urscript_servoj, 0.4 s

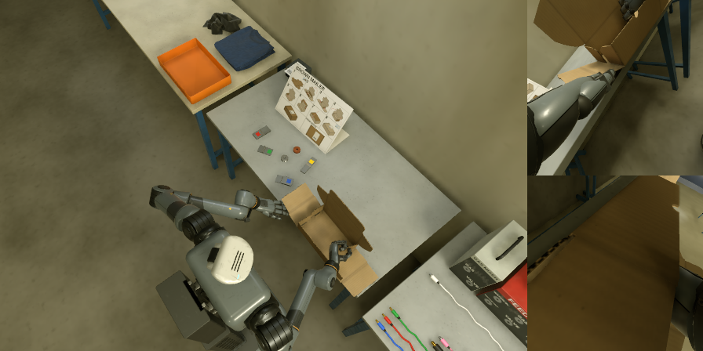R joints -10 13 -28 100 -19 -9 -54, 576 -120 860, 93 -25 -26, 26 97 0, 0, tips 17 34 109, 24 50 110, 6 45 63, -14 43 56. L joints -23 65 -25 135 26 -41 23, 376 239 831, -1 0 -100, -87 49 1, 25, tips 57 -103 74, 33 -140 99, 6 -150 106, -22 -144 97. Torso joints 699. Base. Camera 25 -288 2438, 26 39 -88, 80 -59 -3
servoj([-0.1672, 0.2352, -0.4957, 1.7468, -0.3242, -0.1490, -0.9438]) # right
rq_move(255) # right
set_thumb([0.017, 0.034, 0.109]) # right
set_index([0.024, 0.050, 0.110]) # right
set_middle([0.006, 0.045, 0.063]) # right
set_ring([-0.014, 0.043, 0.056]) # right
servoj([-0.4097, 1.1413, -0.4316, 2.3498, 0.4469, -0.7179, 0.3930]) # left
rq_move(188) # left
set_thumb([0.057, -0.103, 0.074]) # left
set_index([0.033, -0.140, 0.099]) # left
set_middle([0.006, -0.150, 0.106]) # left
set_ring([-0.022, -0.144, 0.097]) # left
set_torso([0.699])
set_base([0.000, 0.000, 0.0000])

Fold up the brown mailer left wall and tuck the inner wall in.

servoj([-0.1761, 0.2131, -0.4827, 1.7103, -0.3401, -0.0887, -0.9666]) # right
rq_move(254) # right
set_thumb([0.021, 0.055, 0.094]) # right
set_index([0.023, 0.035, 0.099]) # right
set_middle([0.006, 0.045, 0.064]) # right
set_ring([-0.013, 0.043, 0.056]) # right
servoj([-0.0250, 1.4628, -0.5336, 2.3200, 1.1631, -0.6136, -0.0989]) # left
rq_move(182) # left
set_index([0.033, -0.144, 0.095]) # left
set_middle([0.006, -0.153, 0.101]) # left
set_ring([-0.022, -0.145, 0.097]) # left
set_base([0.000, 0.000, -0.0001])
